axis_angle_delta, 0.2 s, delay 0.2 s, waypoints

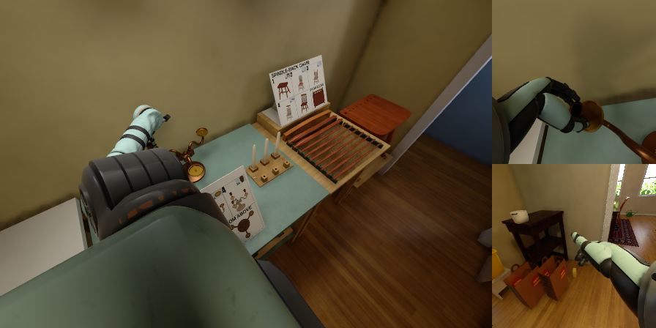R 277 -707 337, 74 6 -67, 8 -100 0, 0, tips 54 81 67, 19 68 88, 4 70 94. L 45 791 203, 3 0 -100, 54 -84 2, 34, tips 13 -16 105, 20 -62 105, 5 -62 106. Base. Head 54 50. Camera 36 63 786, 37 52 -77, 81 -59 0

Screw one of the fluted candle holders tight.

right position: 0.0 0.0 0.0; rotation: 0.08 0.43 -0.90 0.4; thumb: 0.0 0.0 0.0; index: 0.0 -0.1 0.0; middle: 0.0 0.0 0.0
left rotation: -0.02 0.02 1.00 45.5; gripper: 3.4; thumb: 0.0 0.1 -0.1; middle: 0.0 0.0 0.0
base: 0.0 0.0 -0.1
head: -0.1 0.0
